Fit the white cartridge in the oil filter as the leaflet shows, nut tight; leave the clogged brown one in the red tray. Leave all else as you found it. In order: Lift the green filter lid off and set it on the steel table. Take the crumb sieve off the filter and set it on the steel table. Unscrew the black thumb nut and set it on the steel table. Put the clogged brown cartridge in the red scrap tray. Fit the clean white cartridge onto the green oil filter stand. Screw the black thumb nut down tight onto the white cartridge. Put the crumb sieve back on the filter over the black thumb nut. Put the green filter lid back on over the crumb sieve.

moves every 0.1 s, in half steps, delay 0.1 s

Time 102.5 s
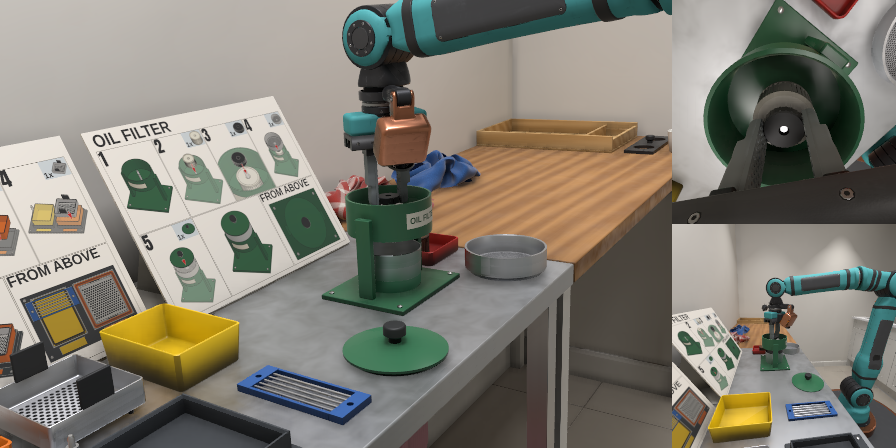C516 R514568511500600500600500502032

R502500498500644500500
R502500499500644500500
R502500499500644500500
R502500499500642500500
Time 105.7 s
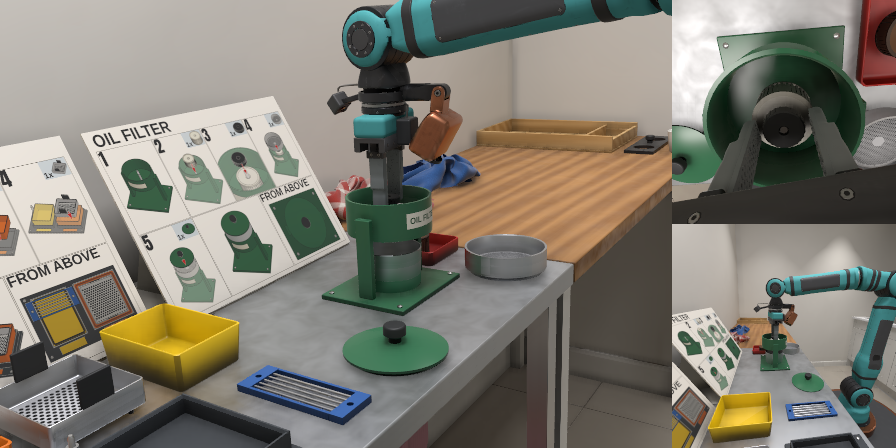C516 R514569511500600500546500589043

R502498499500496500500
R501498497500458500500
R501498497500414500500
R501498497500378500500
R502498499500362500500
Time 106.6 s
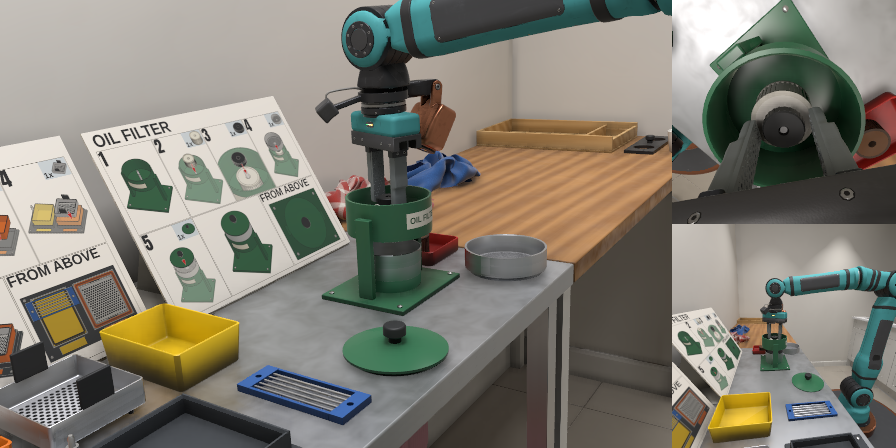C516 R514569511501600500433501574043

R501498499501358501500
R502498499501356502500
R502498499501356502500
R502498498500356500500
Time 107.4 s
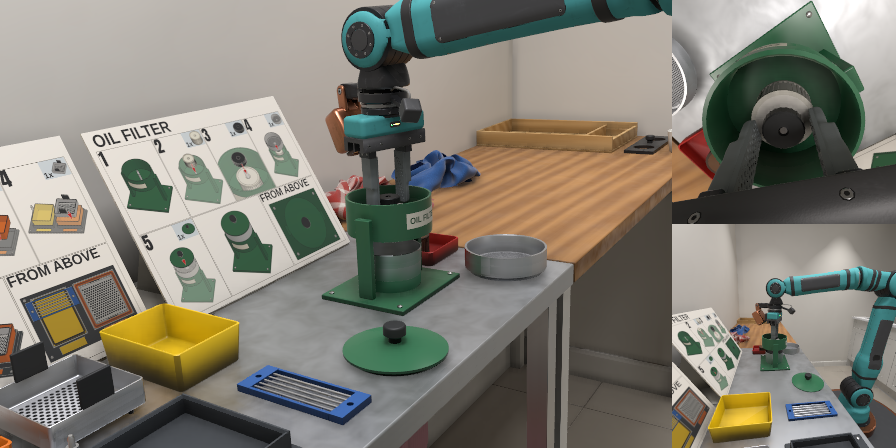C516 R514569511500600500431501427043

R501498499500356500500
R502498499498356501500
R502498499498358501500
R502498500498358500500
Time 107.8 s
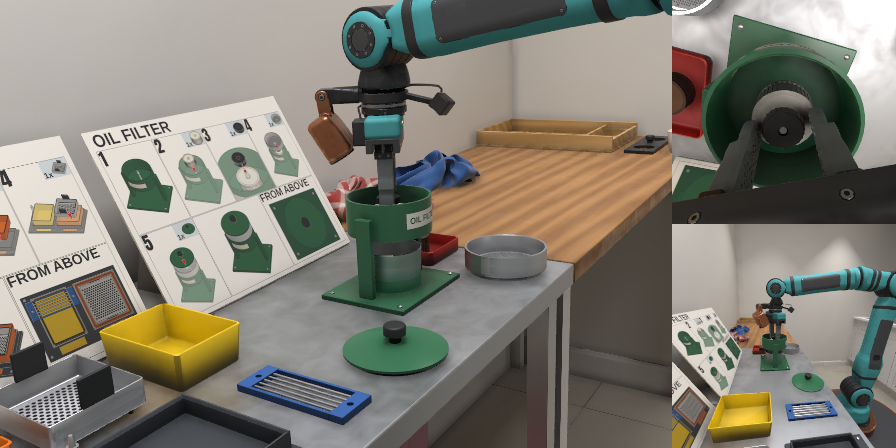C516 R515569511500600500507500400043

R500498500500358500500
R500498500500356500500
R501498498500356500500
R501498498500356500500
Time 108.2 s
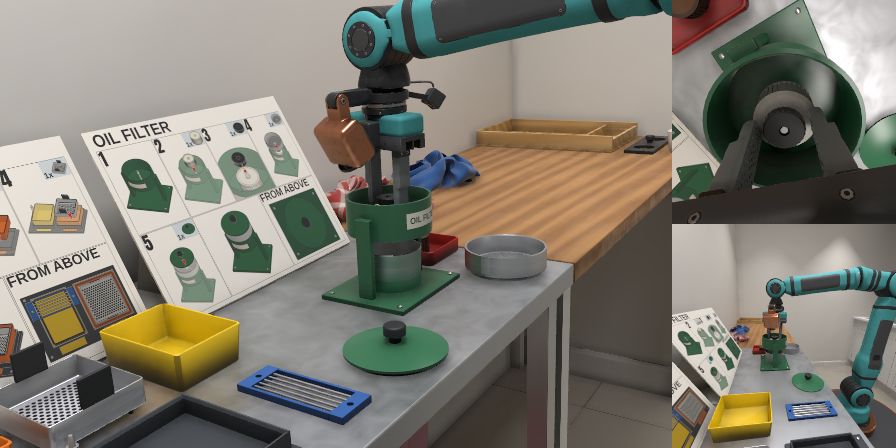C516 R514569511500600500578500438043

R502498499500358500500
R502496499500358500500
R502498499500358500500
R502498498500362500500
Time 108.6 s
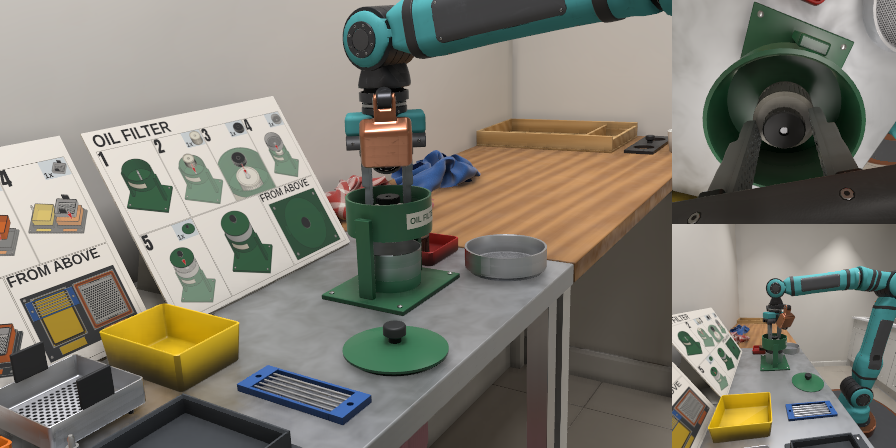C516 R514569511500600500599500515043

R500498498500398500500
R501498498500442500500
hold
R501498498500496500460
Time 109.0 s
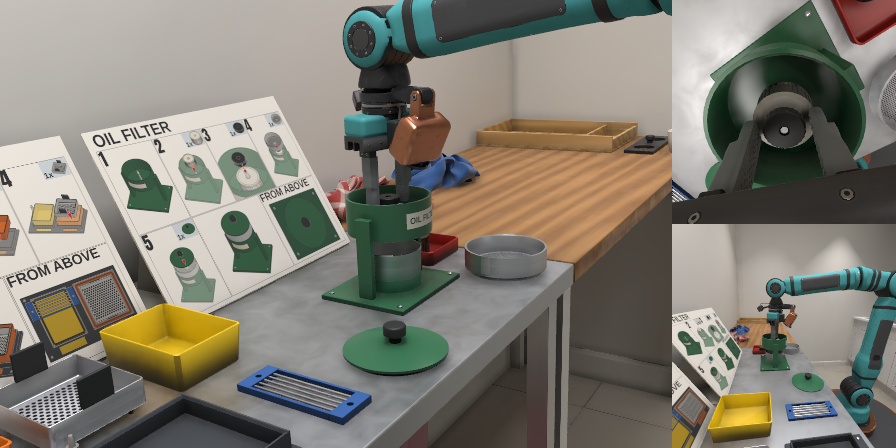C516 R514569511500600500582501557043

R501498498500500500460
R501498498500502500467
hold
R501498498500506500500
R501498498500542500500
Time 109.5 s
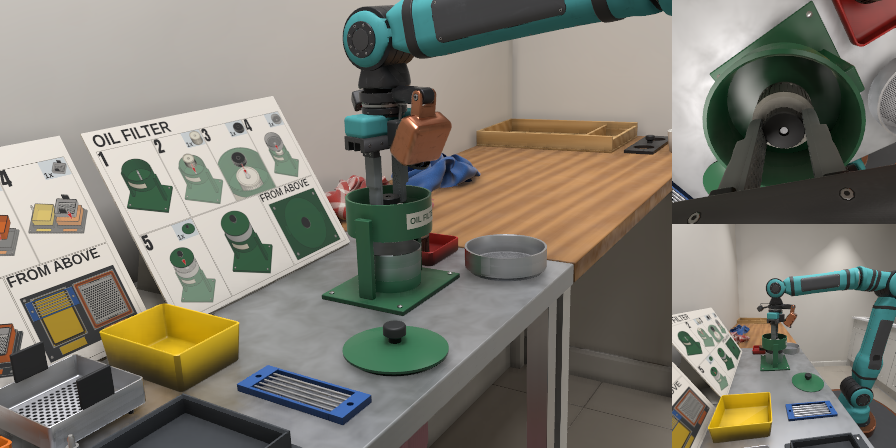C516 R514569511500600500582501557033

R501498498500586500500
R501498498500622500500
R501498498500636500500
R500498498500642500500
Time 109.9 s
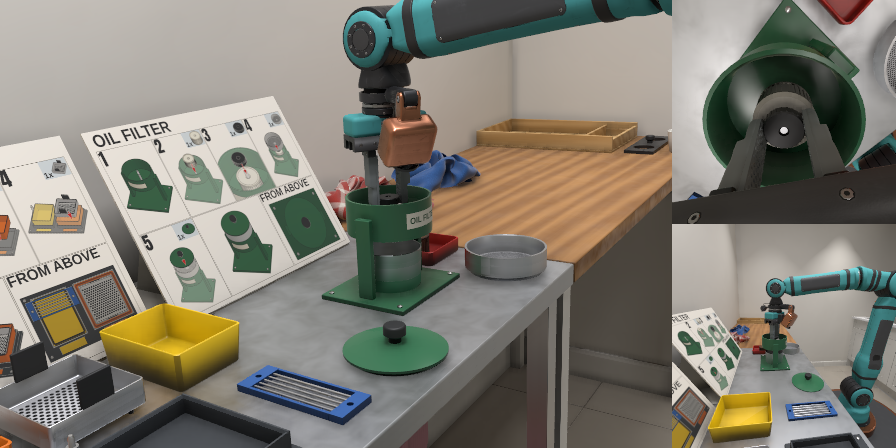C516 R514569511500600500599500512033

R502498498500642500500
R502498498500644500500
R502498499500644500500
R502498499500644500500
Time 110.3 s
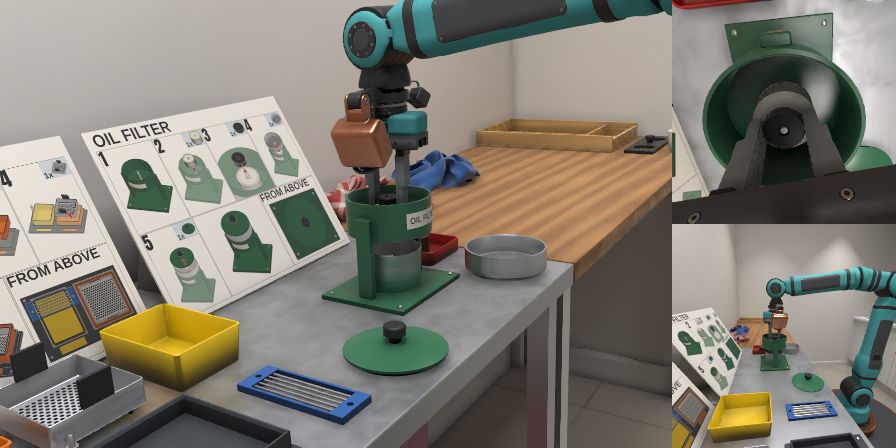C516 R514569511500600500576501436033

R501498499500642500500
R501498498500642500500
R501498498500642500500
R500498498500644500500
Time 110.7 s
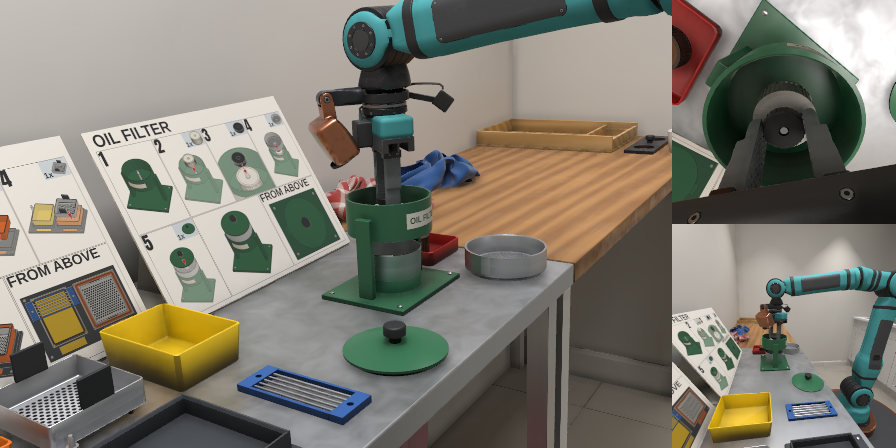C516 R514569511500600501505501400033

R500498498500644500500
R502498499500644500500
R502498499500644500500
R502498499500644500500
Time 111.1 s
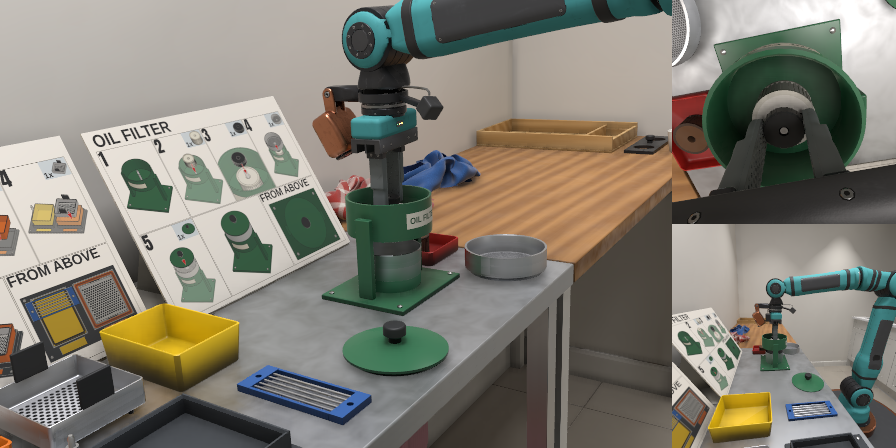C516 R514569511500600500429501429033

R501498498500642500500
R501498498500642500500
R501498498500642500500
R500498498500644500500
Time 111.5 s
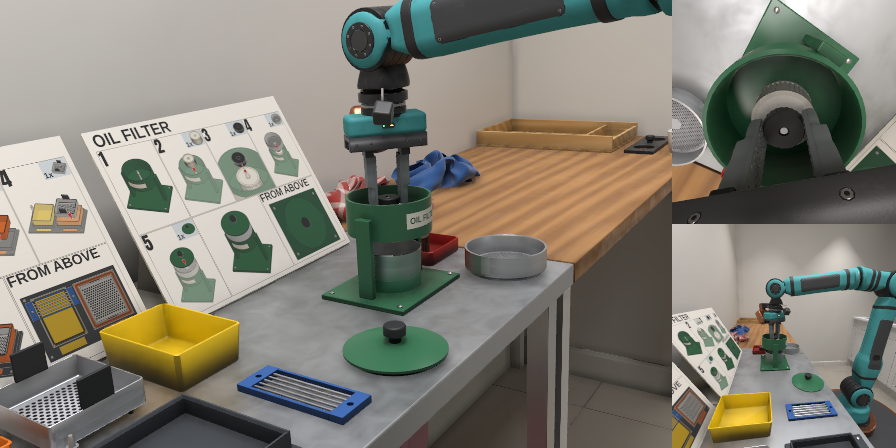C516 R514569511501600500400501504033

R502498500500644500500
R502498499500644500500
R502498499500644500500
R501498499501642501500
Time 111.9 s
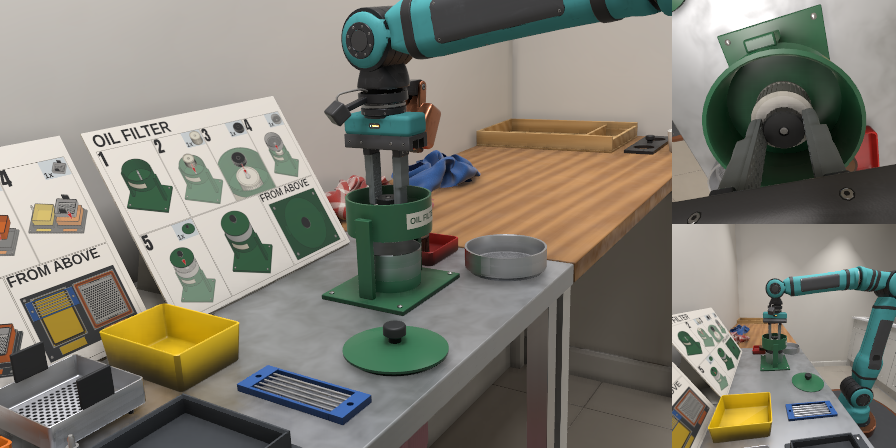C516 R514569511500600499444501583033

R501498498502642501500
R501498498500642500500
R502498498500638500500
R502498498500602500500
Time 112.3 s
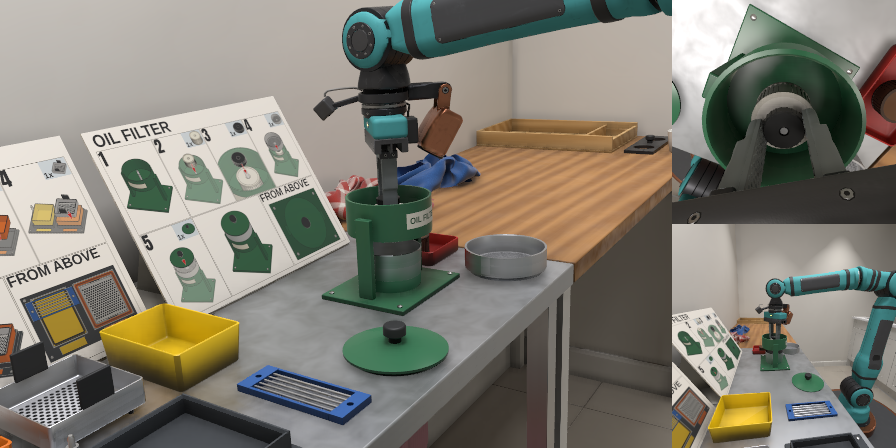C516 R514569511500600499512501599033

R502498500500558500500
hold
hold
hold
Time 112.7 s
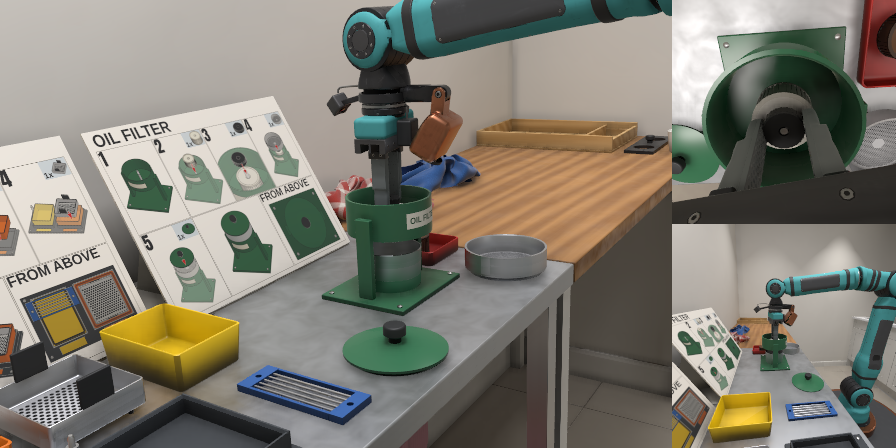C516 R514569511500600500546501589032

hold
R502498499500500500511
hold
hold
hold
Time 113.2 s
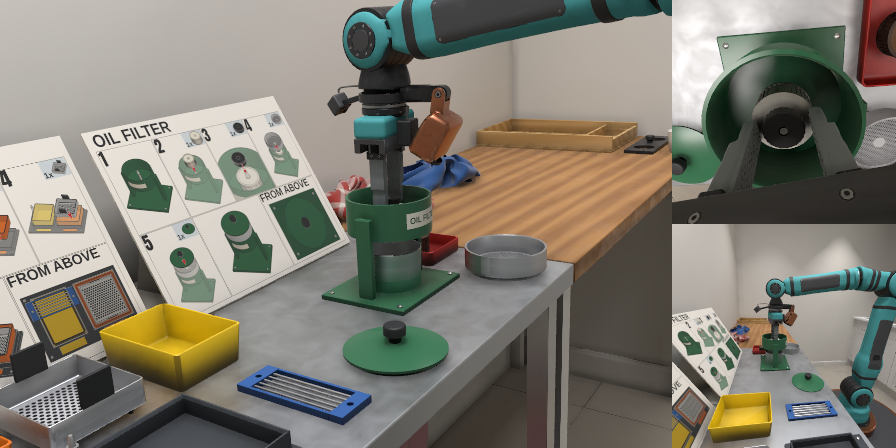C516 R514569511500600499546501589043

R501498497500478500500
R501498497500436500500
R501498497500394500500
R502496499500368500500
